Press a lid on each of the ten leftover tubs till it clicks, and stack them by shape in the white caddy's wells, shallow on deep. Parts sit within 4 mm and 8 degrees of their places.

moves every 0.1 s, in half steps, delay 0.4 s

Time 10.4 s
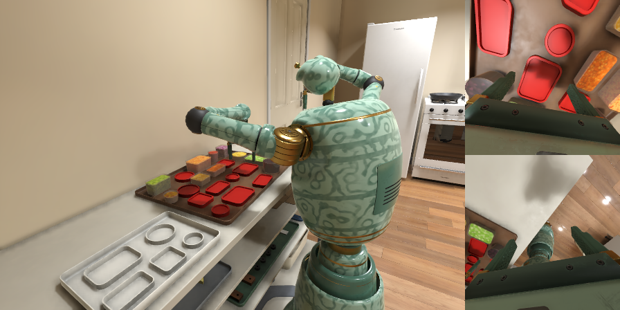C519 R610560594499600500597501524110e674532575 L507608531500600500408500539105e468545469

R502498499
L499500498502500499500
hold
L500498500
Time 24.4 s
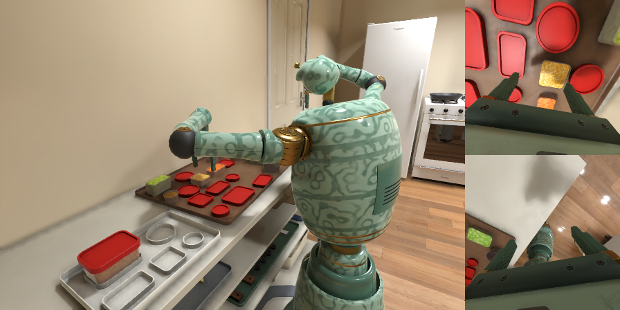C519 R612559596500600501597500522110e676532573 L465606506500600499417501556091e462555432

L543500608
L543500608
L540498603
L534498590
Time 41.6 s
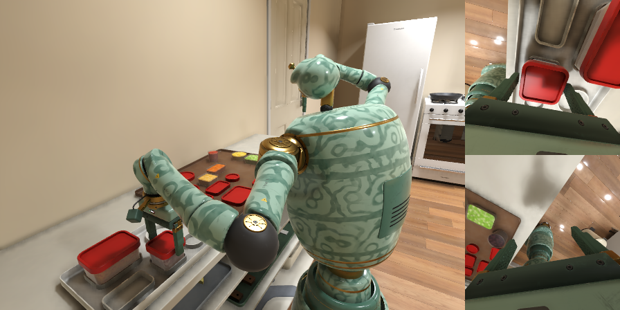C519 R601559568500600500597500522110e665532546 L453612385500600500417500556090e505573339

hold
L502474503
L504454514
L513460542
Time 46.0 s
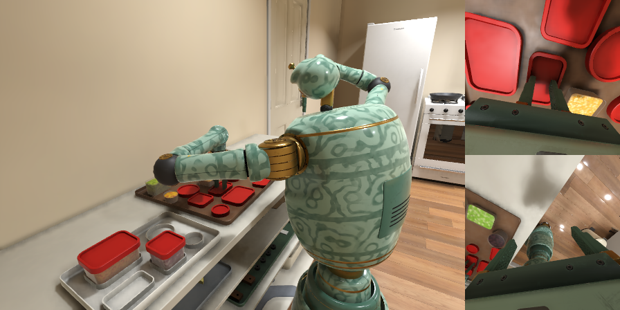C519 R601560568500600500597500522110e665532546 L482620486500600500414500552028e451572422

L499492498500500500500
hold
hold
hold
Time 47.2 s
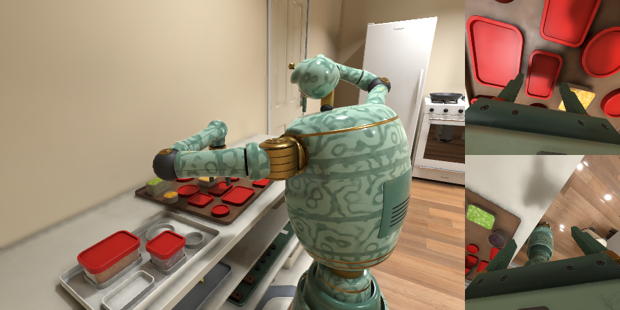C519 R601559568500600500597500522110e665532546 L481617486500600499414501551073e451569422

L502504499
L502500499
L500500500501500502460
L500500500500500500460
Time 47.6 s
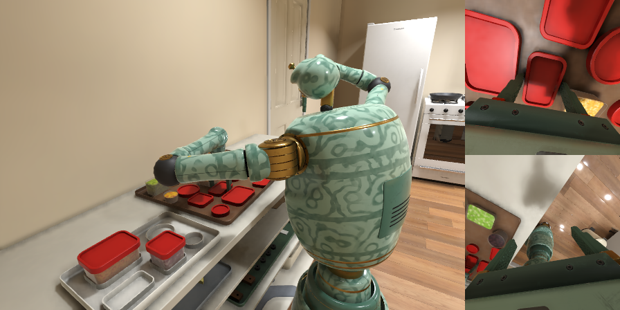C519 R601559568500600500597500522110e665532546 L481623486501600500414501550073e451573422

L502498499500500500460
L501498497500500500490
L499498498500500500490
L500500500500500500490
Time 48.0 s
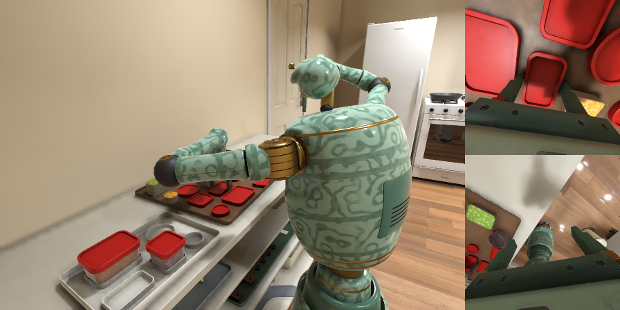C519 R601559568500600500597500522110e665532546 L481623486500600500414500550065e451573422

hold
hold
hold
hold
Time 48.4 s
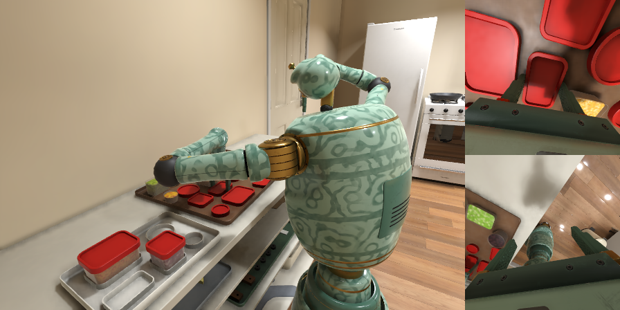C519 R601559568500600500597500522110e665532546 L481623486500600500414500550065e451573422

hold
L499468498
L494440499
L476438503
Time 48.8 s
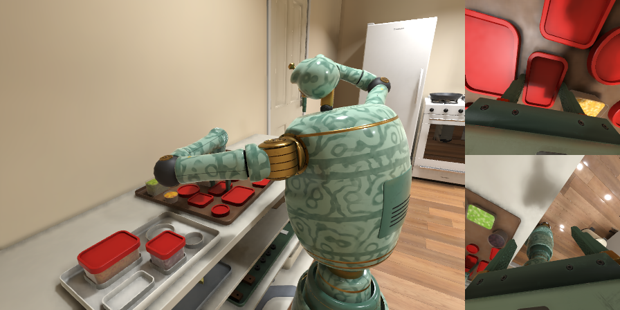C519 R601559568500600500597500522110e665532546 L481623486500600500414500550065e451573422

L452452510
L424466515500502500500
L402474518
L395476517501502502500
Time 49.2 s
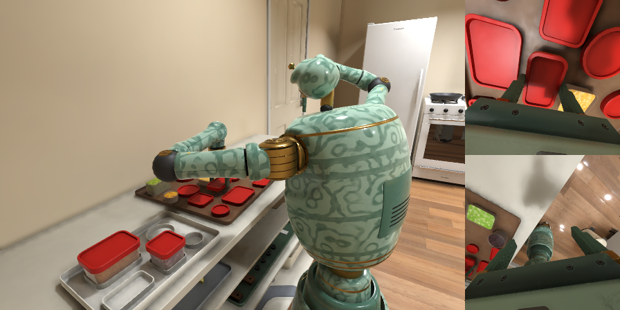C519 R601559568500600500597500522110e665532546 L480615486500600500414500550065e451569422

L393476521
L393478521499502503500
L394478520
L411480517502502503500
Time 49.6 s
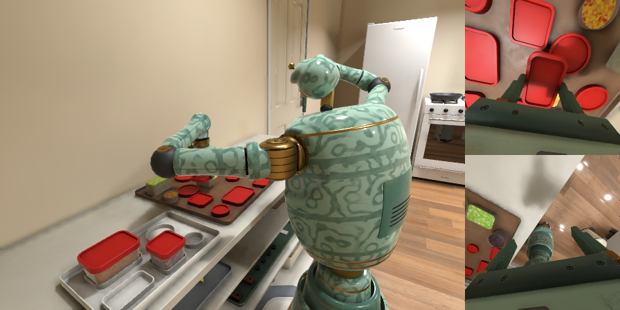C519 R601559568500600500597500522110e665532546 L460607490501600500414501552065e450565420

L429486512
L461492506
hold
hold
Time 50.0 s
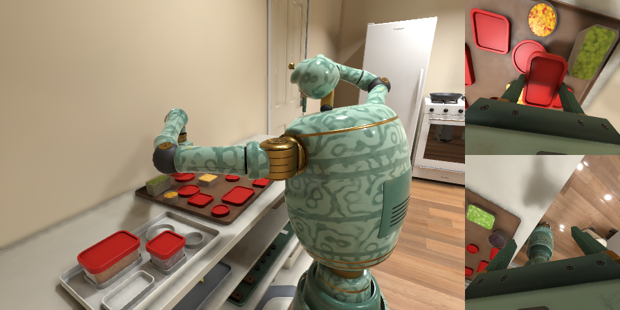C519 R601560568500600500597500522110e665532546 L440603494501600500415501552065e451564424

L500500500
hold
hold
L476498492
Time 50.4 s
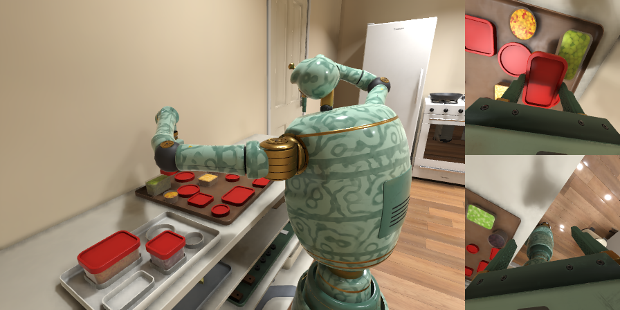C519 R601559568500600500597500522110e665532546 L433602495500600501415500553065e451564427

L448500486
L434504483
L435508484498500501500
L449510487
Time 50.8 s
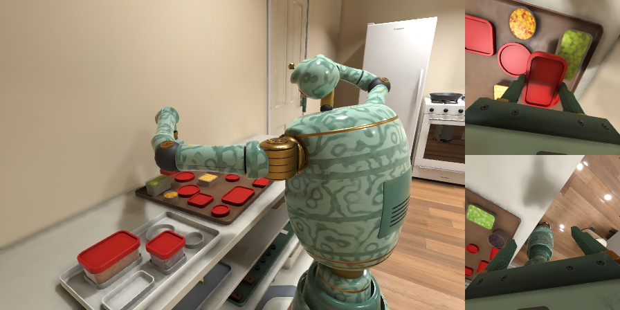C519 R601560568500600500597500522110e665532546 L431602494500600500415500553065e451564428

L469516492
L485524495
L493530497
L499530498
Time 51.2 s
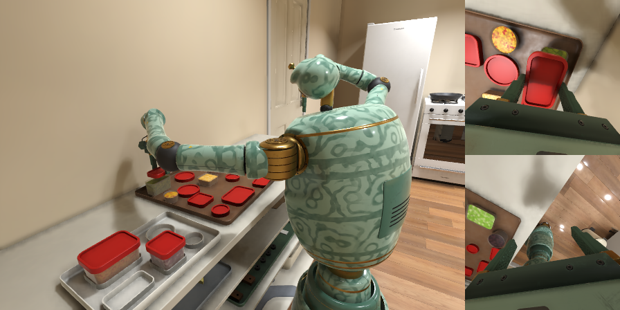C519 R601559568500600500597500522110e665532546 L419603491501600499415501553065e452564430

L502526499
L502526499
L502530499
L500532500
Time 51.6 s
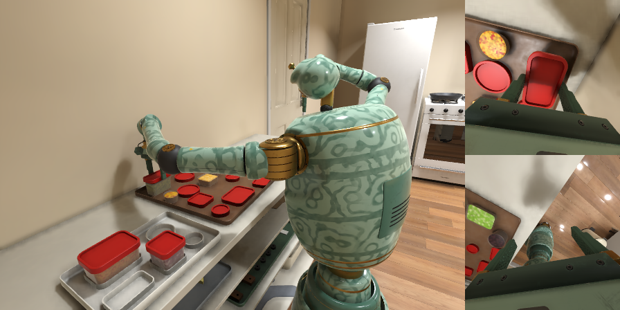C519 R601559568500600500597500522110e665532546 L416609490500600499415500553065e452567430

hold
hold
L500508500
L501488497
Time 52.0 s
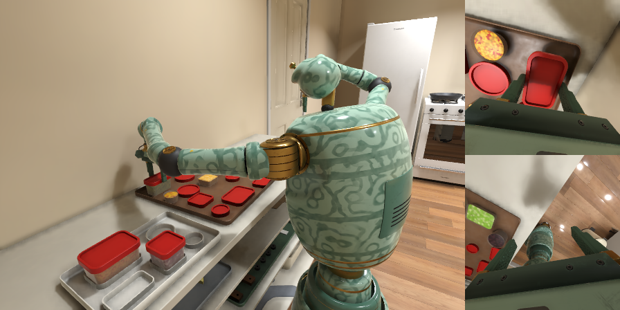C519 R602559568500600500597500522110e665532546 L416611490499600501415499553065e452569430

L502462489
L506440472
L511446443
L513462416
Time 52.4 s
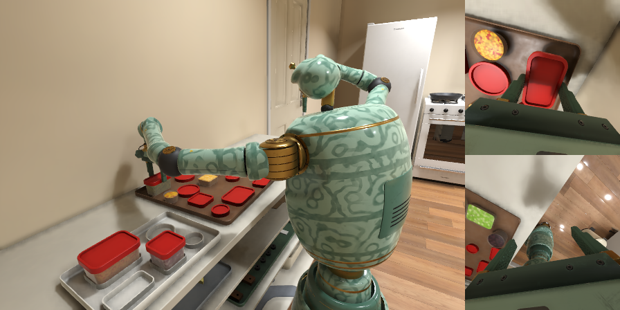C519 R601560568500600500597500522110e665532546 L416611490500600500415500553065e452569430

L514474399
L515478393499502498500
L517480389
L517482389
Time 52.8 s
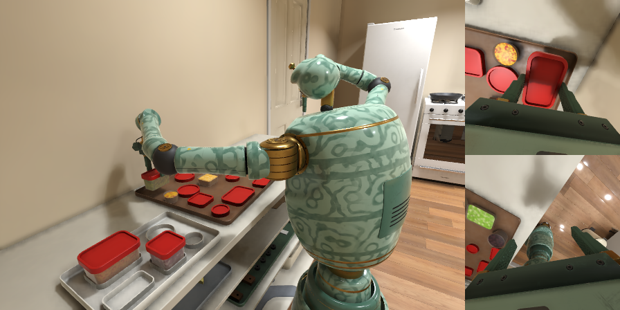C519 R601559568500600500597500522110e665532546 L417601482499600500415499553065e451565423

L515484390
L515484390499502498500
L516482392
L517482389
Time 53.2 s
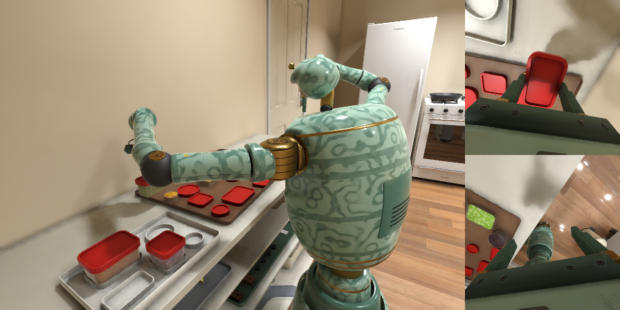C519 R601559568500600500597500522110e665532546 L421597456499600500416499554065e452563395

L517484389
L517484389500502500500
L517486389
L517490389
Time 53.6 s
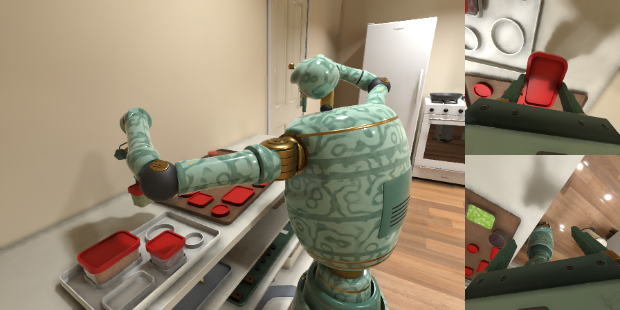C519 R601559568500600500597500522110e665532546 L425594433499600500416500554065e460562375

L514496389e567488434
L516498388501502497500e573478436
L517496389e575482443
L515496390e570490453
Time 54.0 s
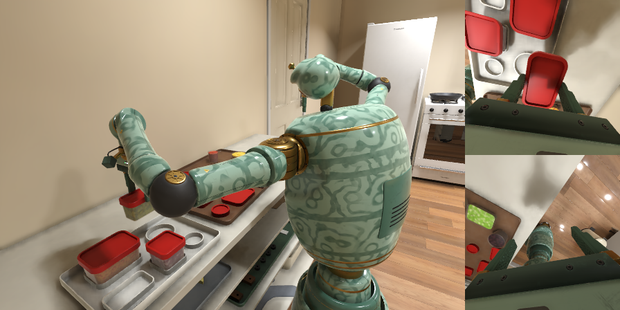C519 R601559568500600500597500522110e665532546 L428591413499600500417499555065e469561362

L515498390498500501500e570488460
L516500392498502501500e564496466
L515512400e552514474
L512530411e544530479
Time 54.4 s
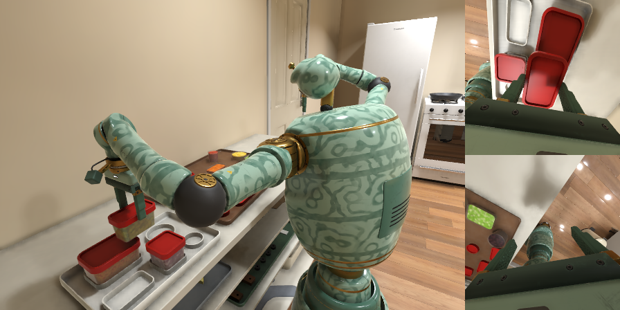C519 R601559568500600500597500522110e665532546 L432591389500600501417500556065e484558349

L508544438e527538487
L505548463e521540492
L504530483498500501500
hold
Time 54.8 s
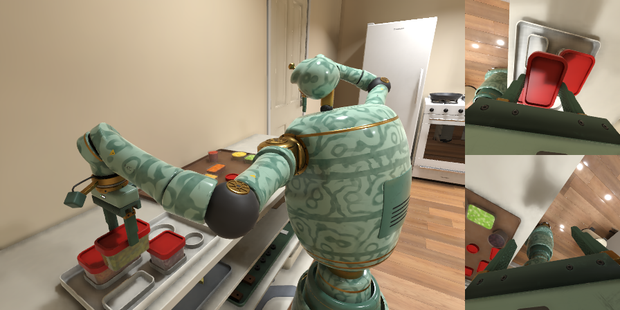C519 R601559568500600500597500522110e665532546 L436593367500600500418500557065e497558341

hold
hold
L500516500
L503532501
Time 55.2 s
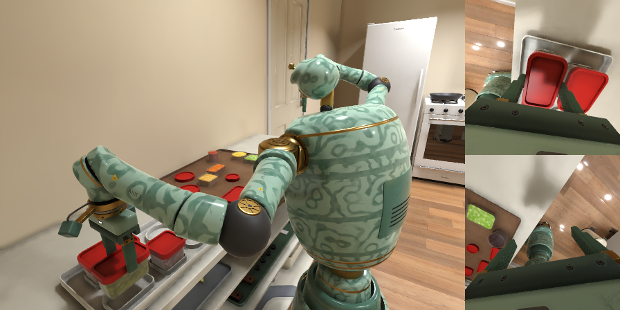C519 R601559568500600500597500522110e665532546 L437602360500600500418500557065e502566339

L503532501
L500526500
L500524500500498500500
L502522499e501520502
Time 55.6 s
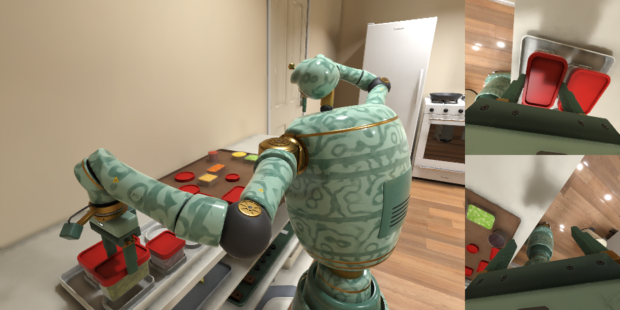C519 R601559568500600500597500522110e665532546 L437604360500600500418500557065e502567339

L502512499500500500500
hold
L500502500
hold
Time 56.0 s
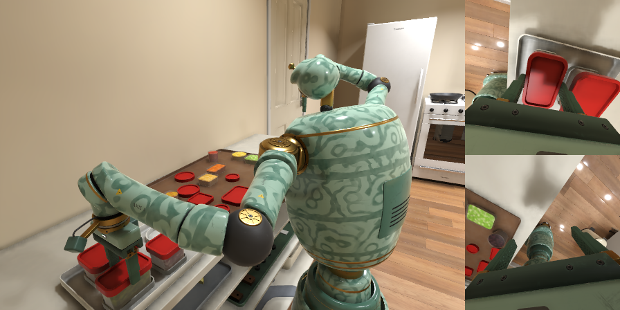C519 R601559568500600500597500522110e665532546 L437611360500600500417500556065e503571339

L500504500500500500511
hold
hold
hold
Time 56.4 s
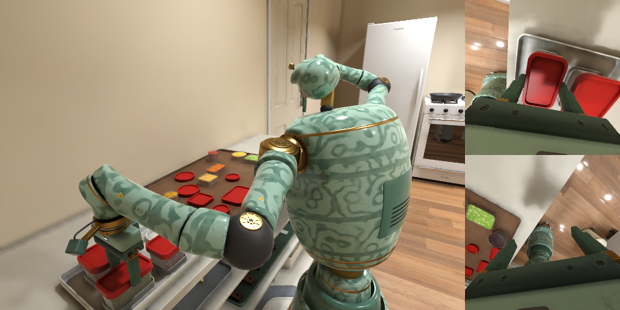C519 R601559568500600500597500522110e665532546 L437611360500600500417500556065e503573339

hold
hold
L500474504
L503454512
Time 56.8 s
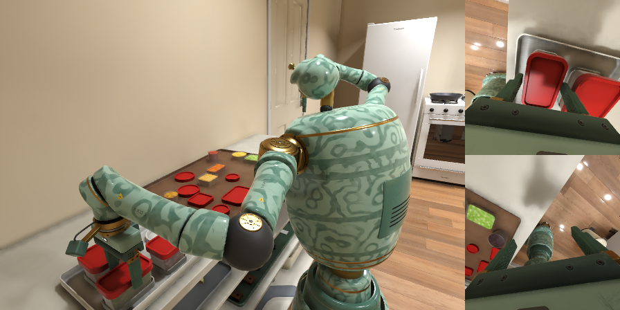C519 R601559568500600500597500522110e665532546 L437612360500600500417500556076e503573339

L506460539499498498500
L509478566499496498500
L508492590500494500500e473482510
L511498602502492499527e462488515
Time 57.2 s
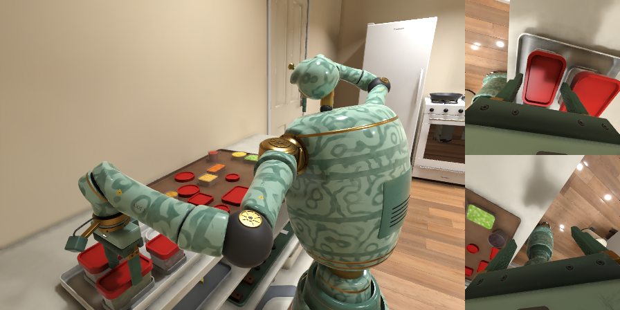C519 R601559568500600500597500522110e665532546 L437607361500600500417500556076e503569339

L512500608502492499500e455486519
L512500611502492499500e448482526
L512500611502492499500e442486532
L512502611502492499500e436488541
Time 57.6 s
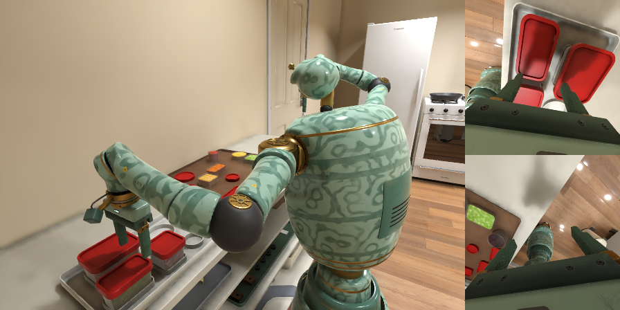C519 R601560568500600500597500522110e665532546 L438604376500600499415500553076e499565340

L512504608500492500500e435494544
L513508610502492499500
L512510611503492501500
L511512610503492501500
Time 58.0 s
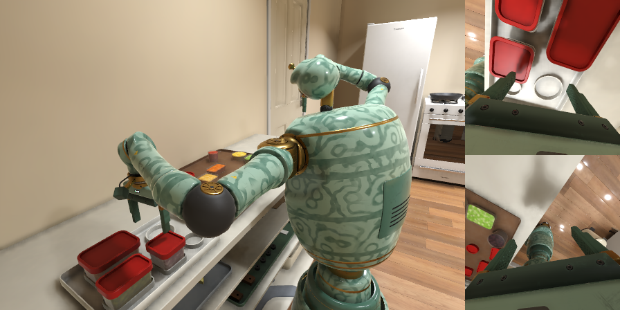C519 R601559568500600500597500522110e665532546 L440604400500600499412501548103e488561346

L511510607500492500500
L512510608500492500500
L511512610503494501500
L511512610503494501500
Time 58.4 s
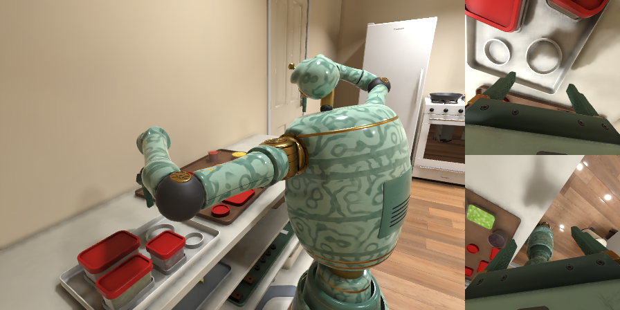C519 R601559568500600500597500522110e665532546 L443606427500600500409500541103e469561361

L511512607500492500500
L512512608500492500500e465510605
L512512608501492502500
L510510605501492502500
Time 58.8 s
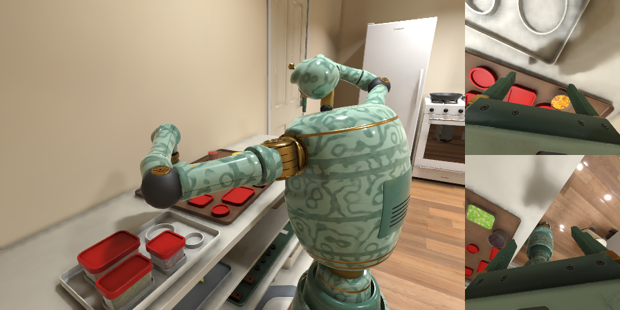C519 R601559568500600500597500522110e665532546 L445609450500600500407500536103e457565381

L509510589503494501500
L506508569503496501500
L503504538
hold
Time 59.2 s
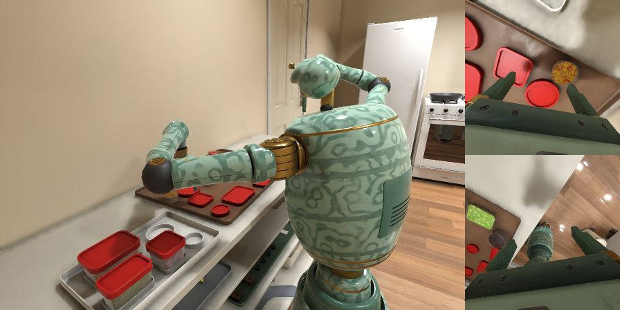C519 R601559568500600500597500522110e665532546 L447612471500600499405501531103e451567398

hold
hold
hold
hold
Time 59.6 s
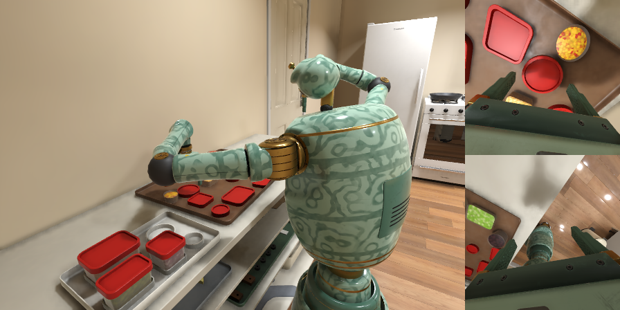C519 R601560568500600500597500522110e665532546 L448613484500600499404500528103e450568413

L500522500
L498542501
L499546503
L500538500
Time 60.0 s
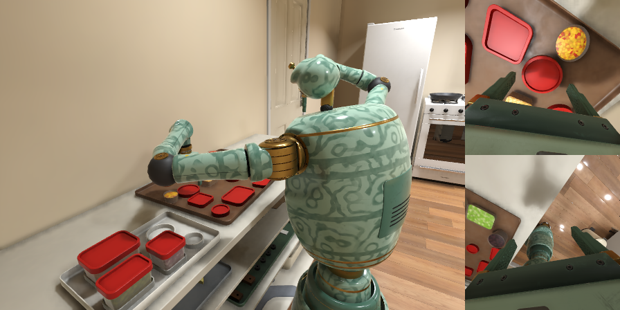C519 R601559568500600500597500522110e665532546 L448613483500600500404500529103e450568413

L502522499
hold
hold
L500498500501500502460
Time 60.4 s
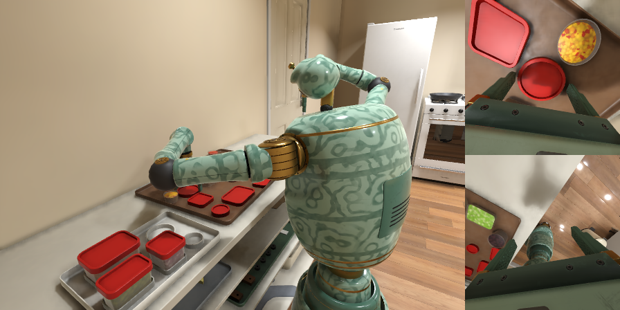C519 R601560568500600500597500522110e665532546 L448621484500600499404500529103e450572413

L499498498501500502460
L499500498500500500460
L502500499500500500490
L502498499500500500490
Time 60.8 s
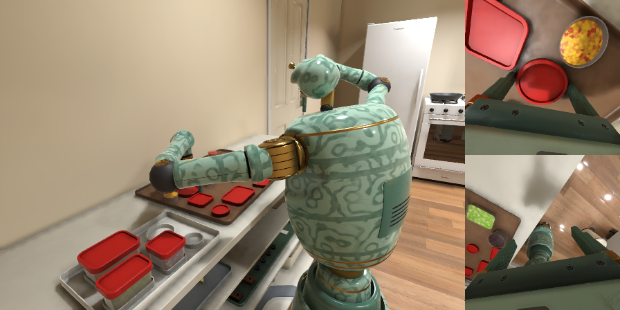C519 R601559568500600500597500522110e665532546 L448623484500600500404500529103e450573413

L500498500500500500490
hold
hold
hold
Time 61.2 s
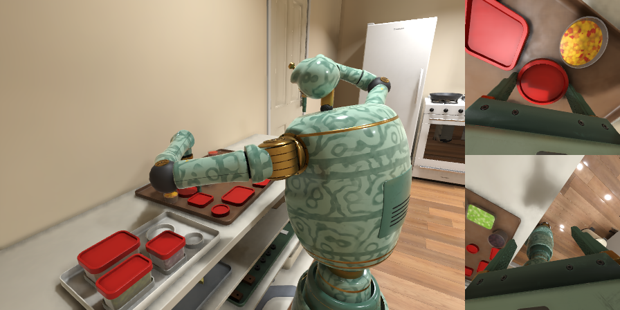C519 R601559568500600500597500522110e665532546 L448623484500600500404500529093e450573413

hold
hold
L502468499
L506440501
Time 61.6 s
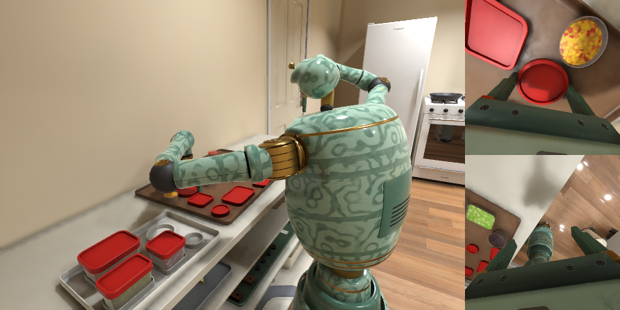C519 R601559568500600500597500522110e665532546 L448623484500600500404500529093e450573413

L519440511
L539456525499502498500
L565472542499506498500
L582484554500508500500
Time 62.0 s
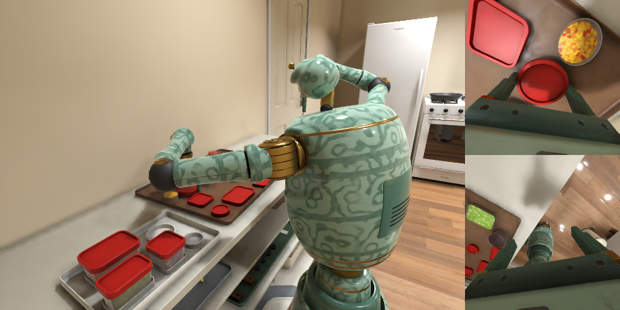C519 R601559568500600500597500522110e665532546 L448619484499600500404499529093e450572413

L594488561500508500500
L595488563502508499500
L594490561502508499500
L593490559502506499500
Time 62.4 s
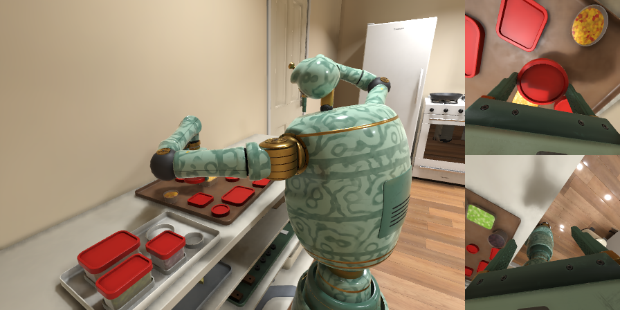C519 R601559568500600500597500522110e665532546 L460611492500600500405500532093e451566423

L594488561500506500500
L592488562500508500500
L593488559502508499500e546494582
L593488559502508499500e552496581
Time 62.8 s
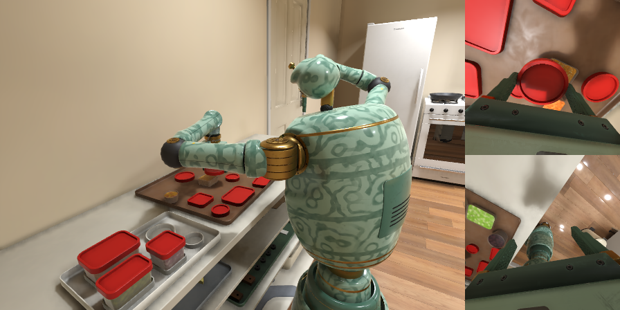C519 R601559568500600500597500522110e665532546 L480608506500600500407500537093e455563440

L594490561502508499500
L594490561502508499500
L591488561502508499500
L591488561502508499500
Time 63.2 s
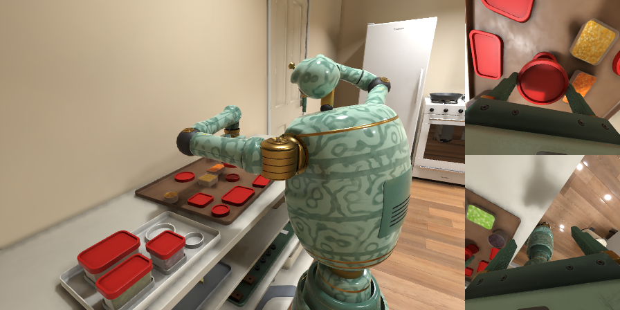C519 R601560568500600500597500522110e665532546 L497606518500600500409500541093e462561454

L594490561502508499500
L591490561503508501500e592500558
L578490552503506501500
L558492539503504501500
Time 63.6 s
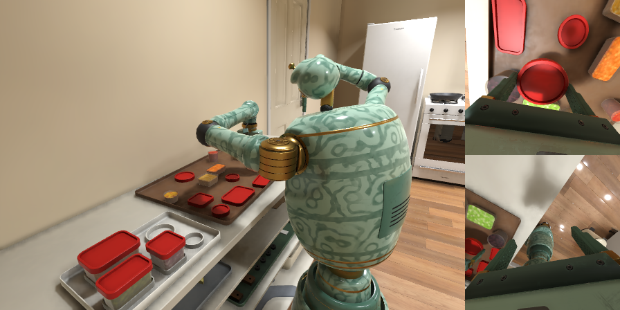C519 R601559568500600500597500522110e665532546 L517604532500600499412501547093e476558471

L533494522
L510498508502502499500
hold
hold
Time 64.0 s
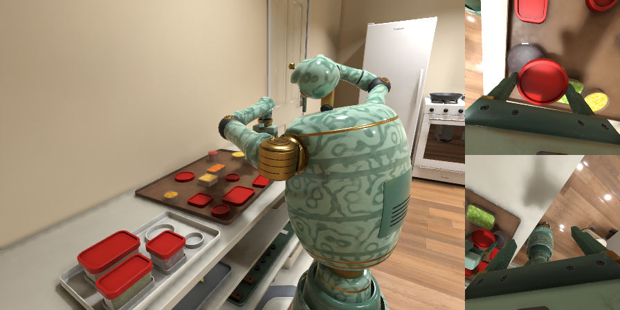C519 R601560568500600500597500522110e665532546 L535602544500600499414500551093e496557484

hold
hold
L505500471
L509502444
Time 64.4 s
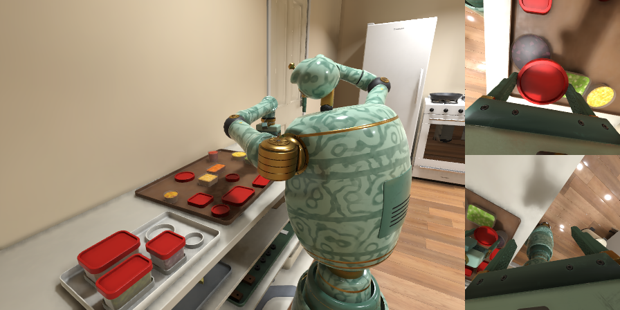C519 R601560568500600500597500522110e665532546 L538602546500600500415500552093e501557486

L510508441
L510514453
L508524471
L503530486
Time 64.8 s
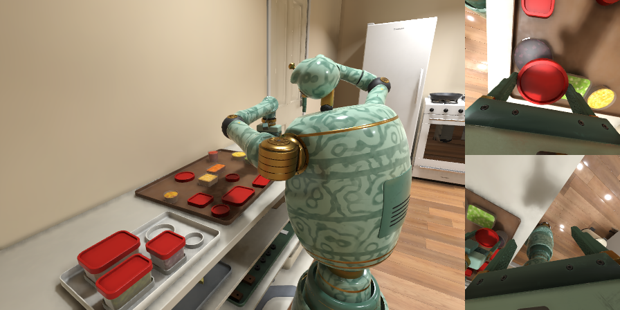C519 R601560568500600500597500522110e665532546 L539602541500600501414499552093e496556484

L500532496
L501532497
L502530499
L502528499
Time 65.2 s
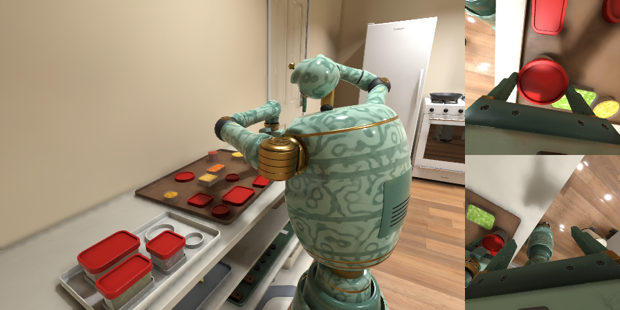C519 R601560568500600500597500522110e665532546 L540606534500600500415500552093e492557482

L500530500
hold
hold
hold
